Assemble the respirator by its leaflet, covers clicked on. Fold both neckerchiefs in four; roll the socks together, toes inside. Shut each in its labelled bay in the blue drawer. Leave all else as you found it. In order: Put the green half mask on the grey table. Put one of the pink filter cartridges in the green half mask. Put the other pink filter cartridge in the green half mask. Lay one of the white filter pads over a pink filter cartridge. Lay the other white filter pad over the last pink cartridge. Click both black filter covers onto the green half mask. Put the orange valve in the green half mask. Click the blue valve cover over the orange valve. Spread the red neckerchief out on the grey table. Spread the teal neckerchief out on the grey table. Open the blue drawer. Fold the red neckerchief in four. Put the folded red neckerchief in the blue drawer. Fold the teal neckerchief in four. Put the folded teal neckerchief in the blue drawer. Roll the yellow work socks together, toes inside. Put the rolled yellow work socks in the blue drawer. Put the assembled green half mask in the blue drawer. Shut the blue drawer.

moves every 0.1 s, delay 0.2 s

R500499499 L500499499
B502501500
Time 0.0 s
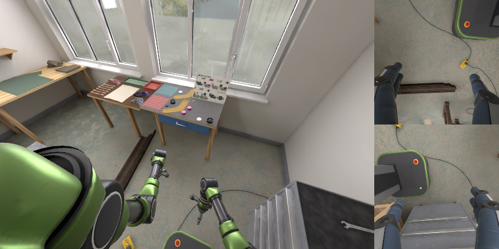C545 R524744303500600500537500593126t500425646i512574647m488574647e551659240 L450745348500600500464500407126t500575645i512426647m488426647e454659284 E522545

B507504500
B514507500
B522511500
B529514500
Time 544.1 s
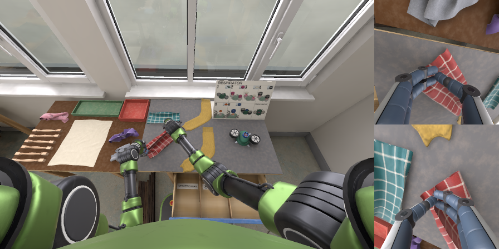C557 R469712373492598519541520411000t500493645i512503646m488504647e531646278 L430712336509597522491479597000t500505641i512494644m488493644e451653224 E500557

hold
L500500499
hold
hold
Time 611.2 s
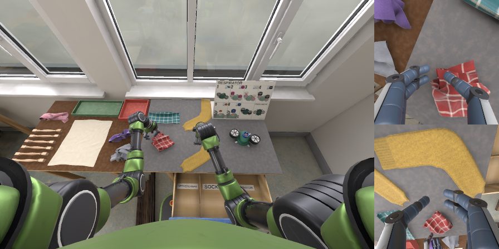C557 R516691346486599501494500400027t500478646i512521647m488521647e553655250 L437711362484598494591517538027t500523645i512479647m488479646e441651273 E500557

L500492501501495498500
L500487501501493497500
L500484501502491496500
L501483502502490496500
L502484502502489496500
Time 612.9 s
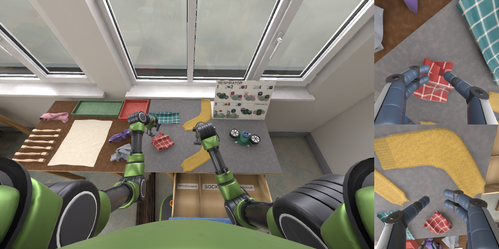C557 R516691346486599501494500400027t500478646i512521647m488521647e553655250 L444702366498600498562503578027t500523645i512479647m488479646e443652268 E500557

L507500502501492499500
L505499501501494499500
L503499500
L502499499501498500500
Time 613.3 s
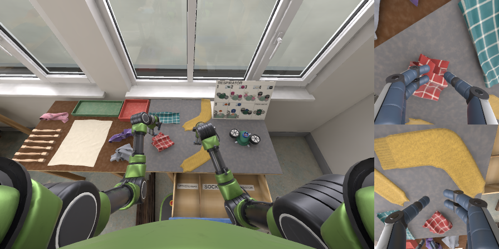C557 R516691346486599501494500400027t500478646i512521647m488521647e553655250 L447702367500600499554501584027t500523645i512479647m488479646e443653267 E500557

hold
hold
hold
L500500499500501501500
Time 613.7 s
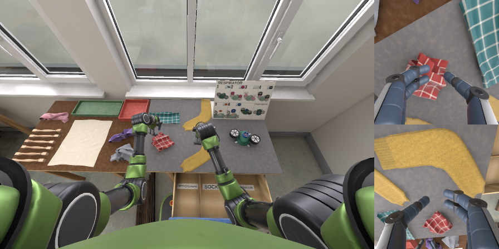C557 R516691346486599501494500400027t500478646i512521647m488521647e553655250 L447702367500600500552500585027t500523645i512479647m488479646e443653266 E500557

L501501499500503501500
L501502499501505502500
L502502499502506502500
L502502499502506503500
L502502499502507503500
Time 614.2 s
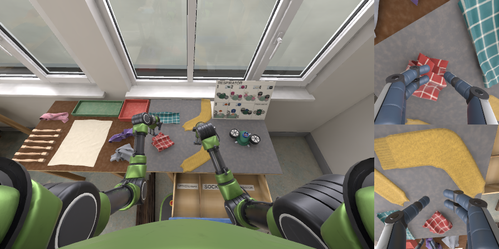C557 R516691346486599501494500400027t500478646i512521647m488521647e553655250 L447702367498600500556500583027t500523645i512479647m488479646e444653266 E500557

L502502499502507503500
L502503499502507503500
L502503499502507504500
L502503499502507504500
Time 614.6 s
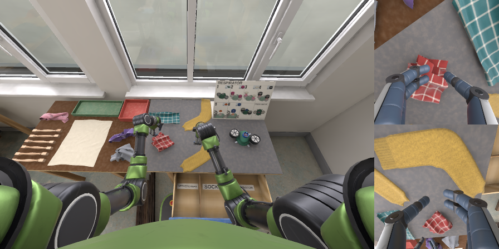C557 R516691346486599501494500400027t500478646i512521647m488521647e553655250 L448703367495600503562501578027t500523645i512479647m488479646e444653265 E500557

L502503499502507503500
L502502499502507503500
L502502499501507503500
L502502499501507503500
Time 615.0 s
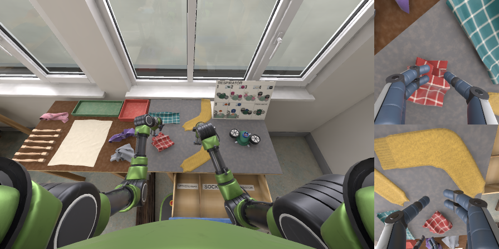C557 R516691346486599501494500400027t500478646i512521647m488521647e553655250 L449705367491599506568502573027t500523645i512479647m488479646e444653265 E500557

L502503499502507503500
L502503499502507503500
L502503498502507504500
L502503499502508504500
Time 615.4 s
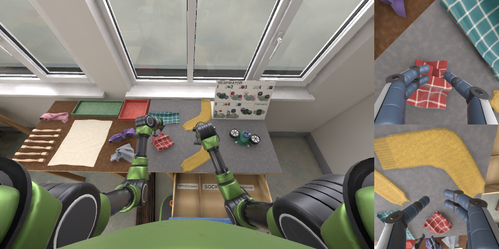C557 R516691346486599501494500400027t500478646i512521647m488521647e553655250 L449706367488599508574503567027t500523645i512479647m488479646e444653264 E500557

L502503499502508503500
L502503499502507503500
L502502499502507503500
L502502499502507503500
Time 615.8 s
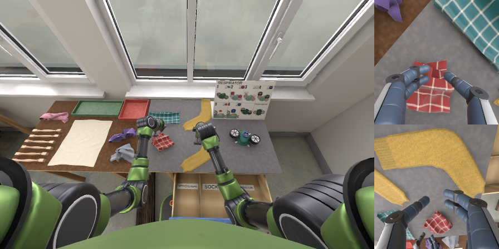C557 R516691346486599501494500400027t500478646i512521647m488521647e553655250 L450707367485598512580505560027t500523645i512479647m488479646e445653264 E500557

L502502499502507503500
L502503498502507503500
L502503498502507504500
L502503499502507504500
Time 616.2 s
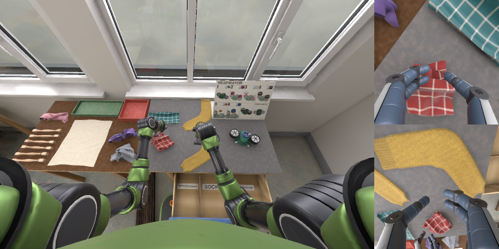C557 R516691346486599501494500400027t500478646i512521647m488521647e553655250 L450708367483597515584506554027t500523645i512479647m488479646e445654263 E500557

L502505499502507503500
L503508498501506503500
L503511497501505502500
L503514497
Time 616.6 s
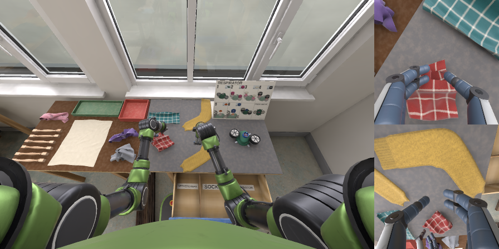C557 R516691346486599501494500400027t500478646i512521647m488521647e553655250 L451710367480596519588509546027t500523645i512479647m488479646e445654262 E500557

L503513497
L502511497
hold
hold
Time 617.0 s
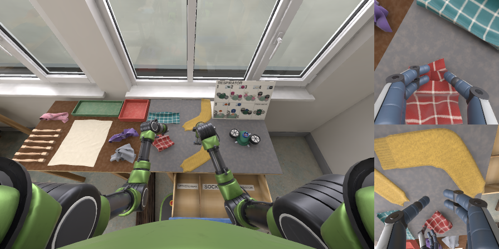C557 R516691346486599501494500400027t500478646i512521647m488521647e553655250 L452715367479596520589510544027t500523645i512479647m488479646e445654261 E500557

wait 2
L500500499
L500501499
L500502499
L500502500
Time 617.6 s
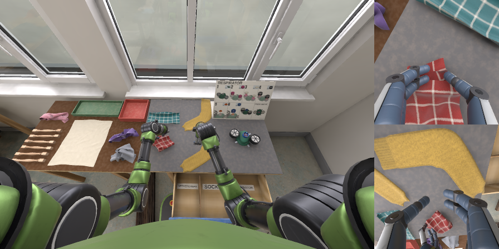C557 R516691346486599501494500400027t500478646i512521647m488521647e553655250 L452715366479596520589510544027t500523645i512479647m488479646e445654261 E500557

L500502500
L499502500
L499502500
hold
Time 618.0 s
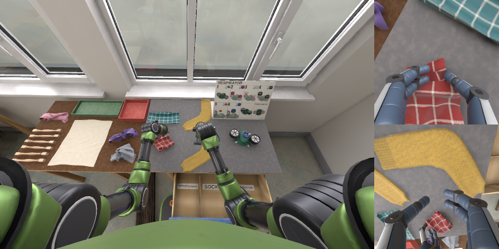C557 R516691346486599501494500400027t500478646i512521647m488521647e553655250 L452716367479596520589510544027t500523645i512479647m488479646e445654261 E500557

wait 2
Lt500495500i500505500m500504500
hold
L500502499i500505500
Lt500495500i500505500m500504500
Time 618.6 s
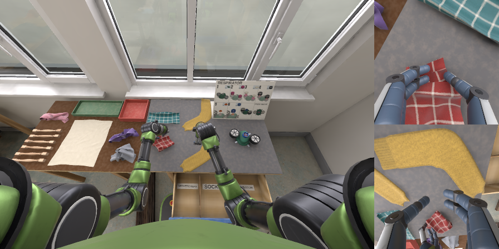C557 R516691347486599501494500400027t500478646i512521647m488521647e553655250 L451716367480596520589510544023t500520645i512480647m488480646e445654262 E500557

Lt500495500i500505500
Li500505500m500504500
Lt500495500i500505500m500504500
Lt500495500i500505500
